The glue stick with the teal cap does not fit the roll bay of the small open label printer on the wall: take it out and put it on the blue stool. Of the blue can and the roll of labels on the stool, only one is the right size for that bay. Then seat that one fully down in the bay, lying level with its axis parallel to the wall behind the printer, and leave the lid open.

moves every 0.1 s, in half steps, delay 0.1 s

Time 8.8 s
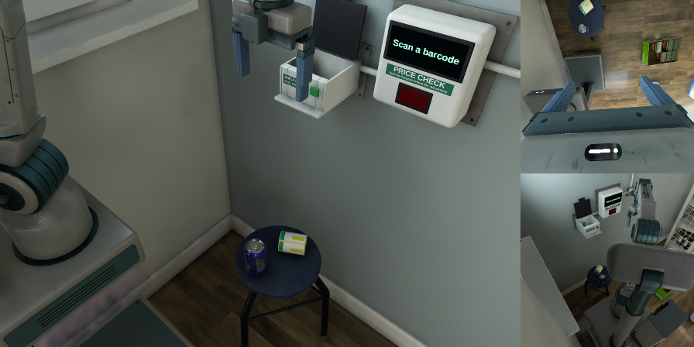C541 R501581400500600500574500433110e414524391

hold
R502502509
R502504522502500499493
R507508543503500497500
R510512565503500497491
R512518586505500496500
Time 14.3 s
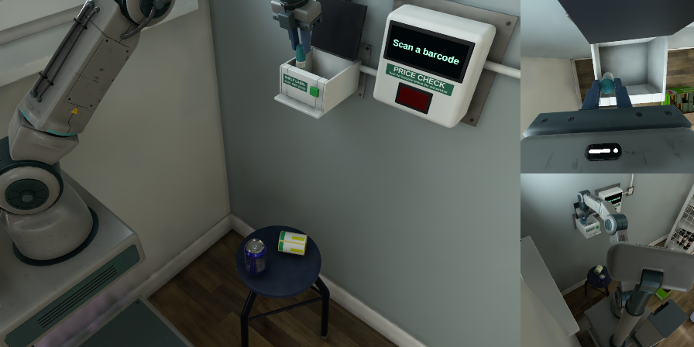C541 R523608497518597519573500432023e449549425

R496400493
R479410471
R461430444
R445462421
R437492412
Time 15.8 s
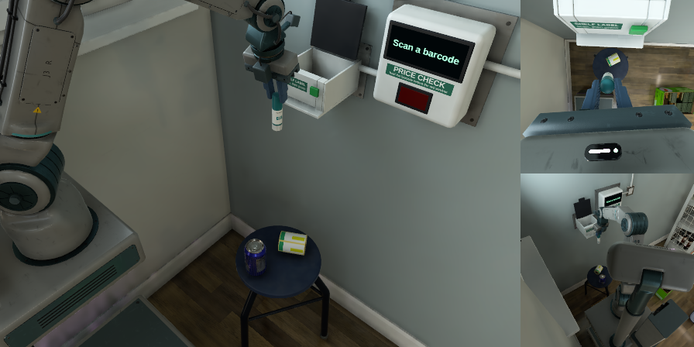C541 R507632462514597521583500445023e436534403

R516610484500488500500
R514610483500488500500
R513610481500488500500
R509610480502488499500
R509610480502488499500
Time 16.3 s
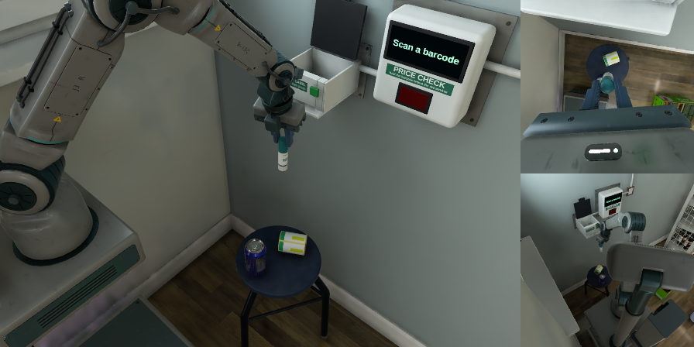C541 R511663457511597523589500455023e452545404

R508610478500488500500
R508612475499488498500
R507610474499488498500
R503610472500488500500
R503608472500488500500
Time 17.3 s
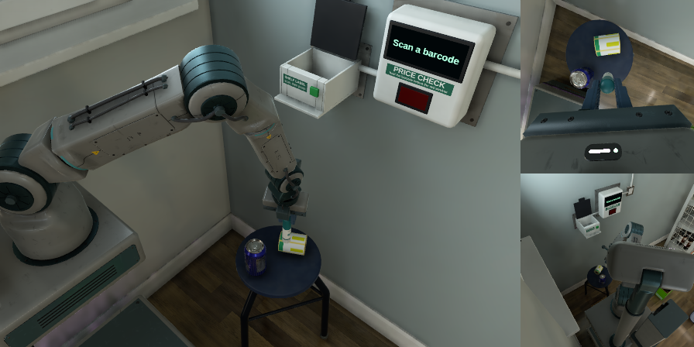C541 R513718444506597525597500476023e480584399

R498610486
R499604490
R501590494499500498500
R500568497
R499544498
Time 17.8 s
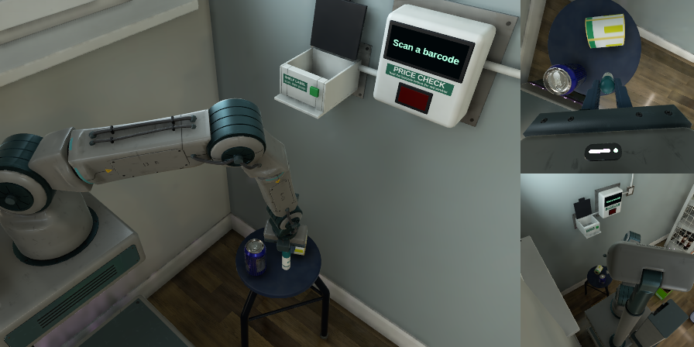C541 R513743442506597525597500477023e485606400

R499522498
hold
hold
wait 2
R500508500
R500520500
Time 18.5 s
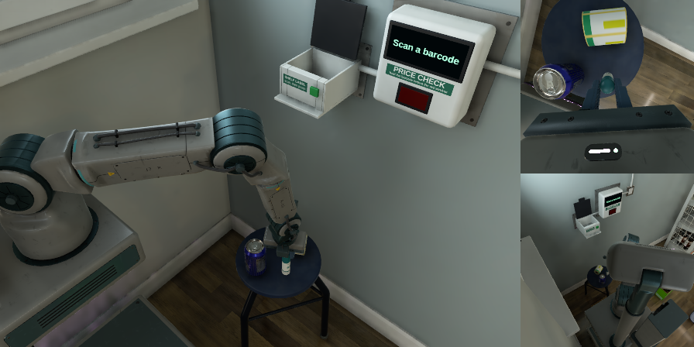C541 R512746442506597525597500477023e486609401

R500526500
R500524500
R500520500
R500516500
hold
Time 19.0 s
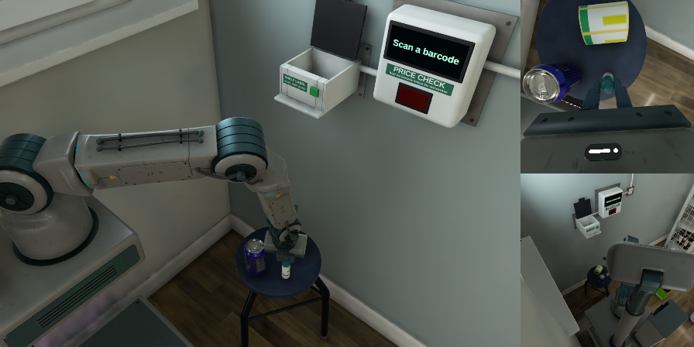C541 R512752442506597525597500477023e486615401

R500502500500500500521
hold
R500500500
hold
hold
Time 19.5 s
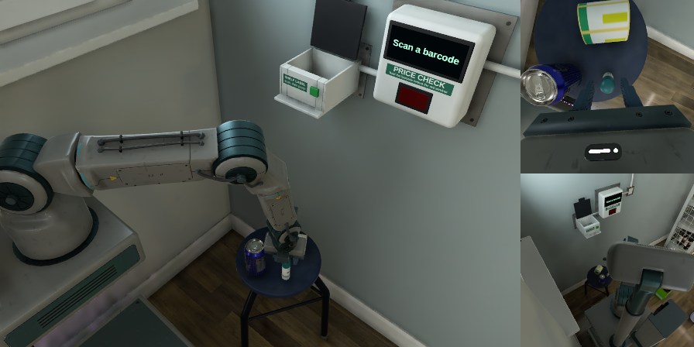C541 R512753442506597525597500477044e486615401

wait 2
R500484500500500500505
R501470504500500500521
R508458525
R512460552500500500519
R519478583500502500500
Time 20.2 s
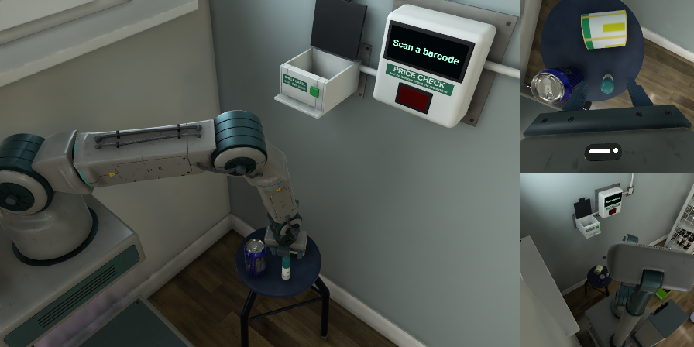C541 R514744449506597525597500477084e485609404

R524504600500502500518
R525524599
R521534581500502500507
R514538551
R506536523500502500500
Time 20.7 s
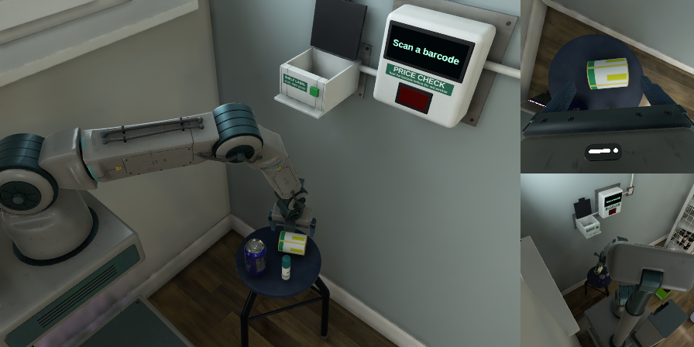C541 R519751468506597525597500475109e482619420

R502522506
hold
hold
hold
R500512500
R500524500
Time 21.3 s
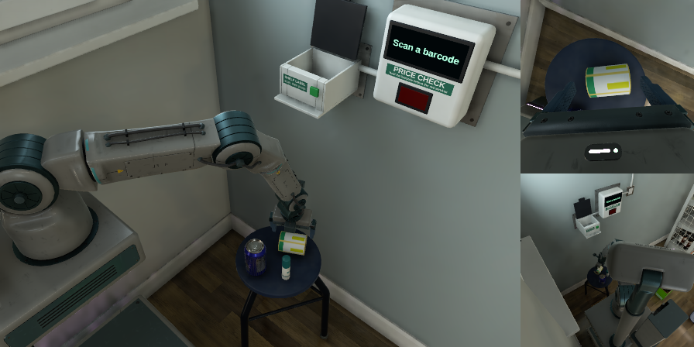C541 R519753469507597525597500475109e482623421

R500538500500498500500
R502544499500498500496
R500548500
R500546500
R500540500
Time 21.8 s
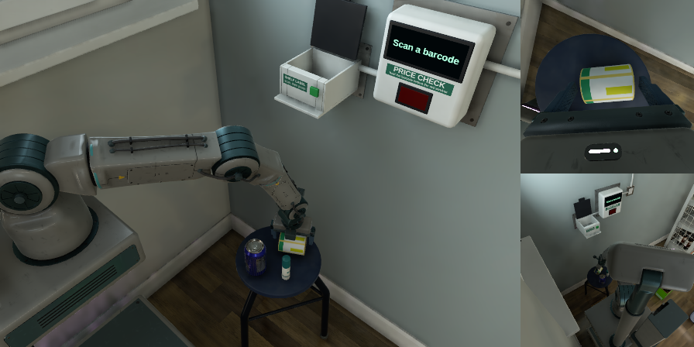C541 R520764469506597525597500476105e481635421

R500532500500498500500
R500518500
hold
hold
R500500500502500499493
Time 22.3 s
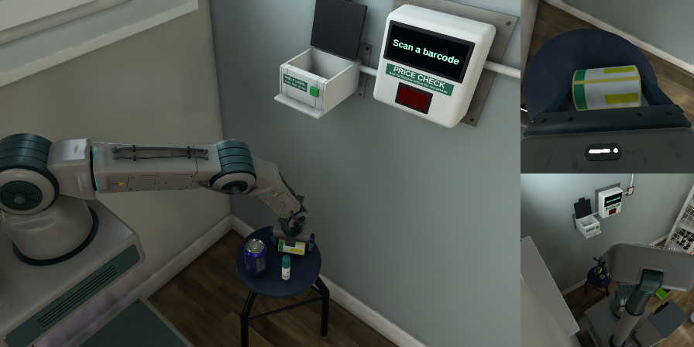C541 R519770469506597525597500477105e479640420

R500500500
R500500500500500500493
hold
R500500500500500500493
hold
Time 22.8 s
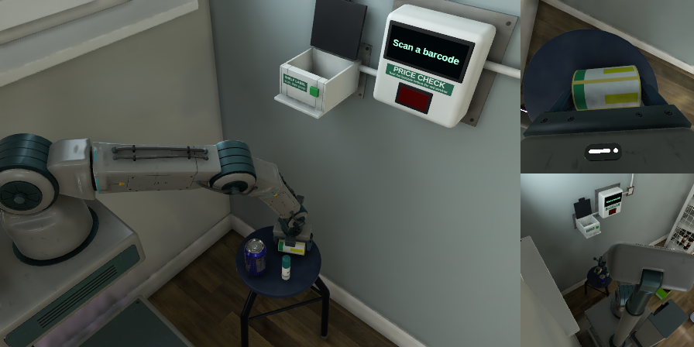C541 R520770469506597525597500477087e479640420

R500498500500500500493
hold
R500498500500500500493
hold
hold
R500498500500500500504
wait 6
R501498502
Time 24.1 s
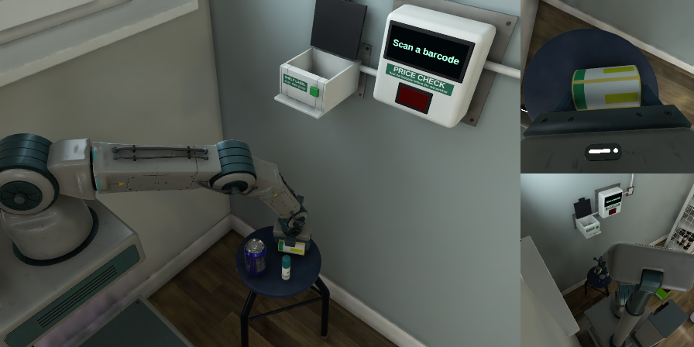C541 R520770469506597525597500477084e479640420

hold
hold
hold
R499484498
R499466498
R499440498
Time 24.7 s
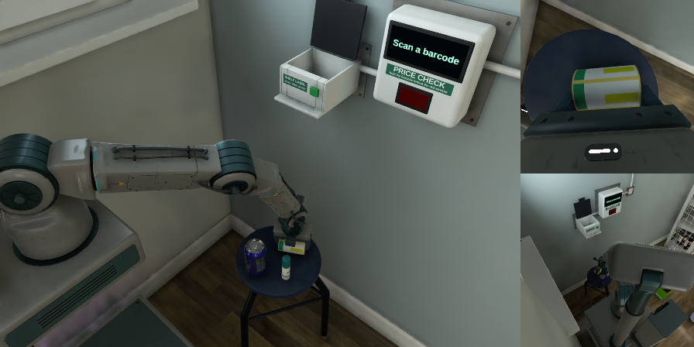C541 R520768469506597525597500477084e480637420

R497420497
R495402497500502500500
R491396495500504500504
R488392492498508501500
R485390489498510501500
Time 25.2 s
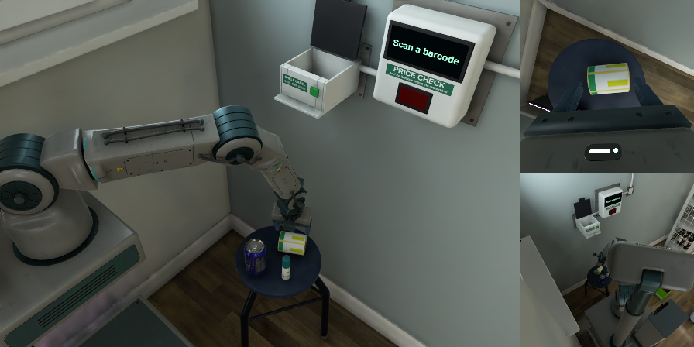C541 R518745468507596525597499475084e482610420

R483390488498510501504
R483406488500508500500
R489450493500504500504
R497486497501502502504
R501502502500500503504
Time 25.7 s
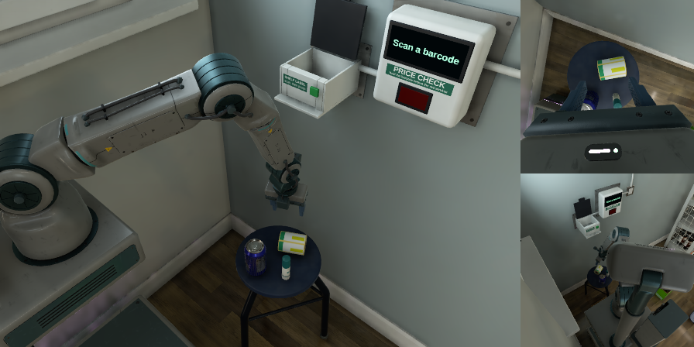C541 R515724466509597524595499468067e479591419

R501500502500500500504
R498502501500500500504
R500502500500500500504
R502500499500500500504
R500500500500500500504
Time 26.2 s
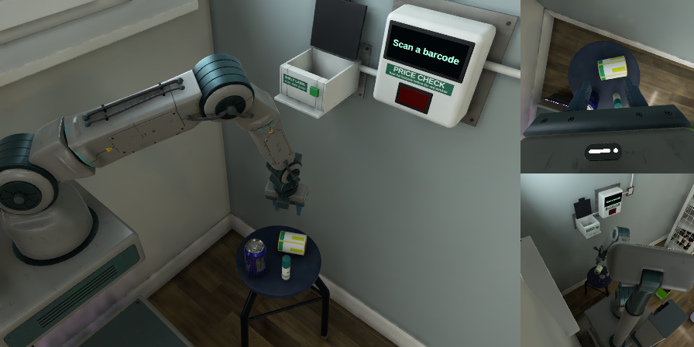C541 R515724466508597525595500468053e479592419

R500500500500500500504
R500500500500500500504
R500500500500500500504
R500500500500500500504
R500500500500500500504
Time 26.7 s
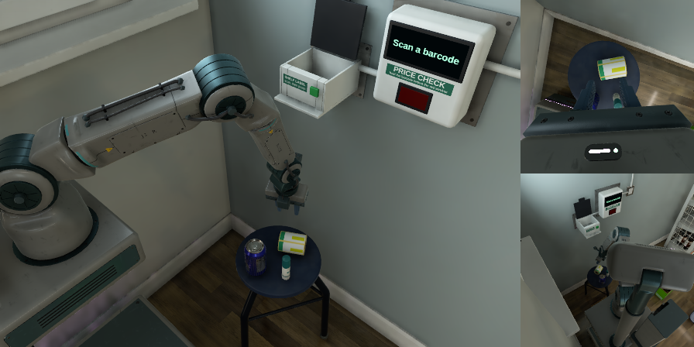C541 R515724466508597525595500468037e479592419

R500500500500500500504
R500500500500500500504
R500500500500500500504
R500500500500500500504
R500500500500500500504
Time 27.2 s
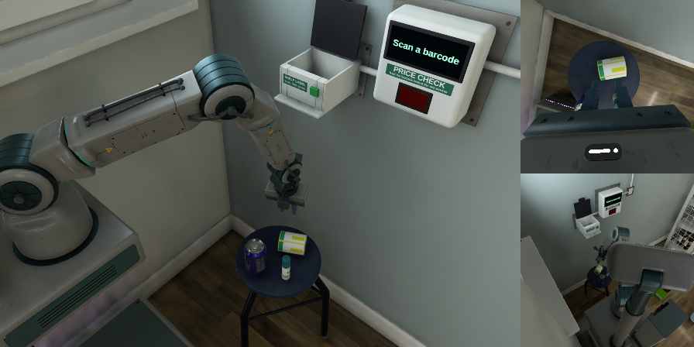C541 R515724466508597525595500468023e479592419

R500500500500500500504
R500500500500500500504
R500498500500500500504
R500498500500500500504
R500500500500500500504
